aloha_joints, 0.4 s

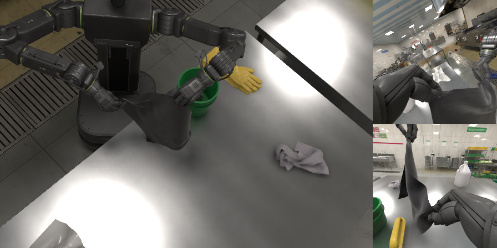R joints 114 42 -99 114 101 -36 61, 462 28 266, -24 59 -77, 89 45 6, 0, tips 13 35 105, 18 44 106, 3 41 106, -11 39 103, -23 40 92. L joints 124 55 -85 78 128 -74 -4, 525 223 435, 2 -39 -92, -73 62 -28, 0, tips 11 -35 104, 18 -41 105, 4 -46 107, -11 -39 103, -24 -40 92. Torso joints 622. Camera 1313 61 1811, -45 13 -89, 1 99 13
[2.161, 0.957, -1.490, 1.357, 2.228, -1.300, -0.075, 0.00, 0.011, -0.035, 0.104, 0.018, -0.041, 0.105, 0.004, -0.046, 0.107, -0.011, -0.039, 0.103, -0.024, -0.040, 0.092, 1.996, 0.730, -1.719, 1.992, 1.763, -0.626, 1.067, 0.00, 0.013, 0.035, 0.105, 0.018, 0.044, 0.106, 0.003, 0.041, 0.106, -0.011, 0.039, 0.103, -0.023, 0.040, 0.092, 0.622]

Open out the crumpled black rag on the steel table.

[2.150, 1.184, -1.517, 1.505, 2.161, -1.244, 0.004, 0.00, 0.019, -0.073, 0.078, 0.015, -0.020, 0.093, 0.004, -0.030, 0.098, -0.010, -0.038, 0.102, -0.023, -0.041, 0.092, 2.292, 0.555, -1.775, 2.039, 1.485, -0.858, 1.494, 0.00, 0.019, 0.075, 0.079, 0.015, 0.020, 0.093, 0.005, 0.029, 0.098, -0.010, 0.039, 0.103, -0.023, 0.040, 0.092, 0.622]
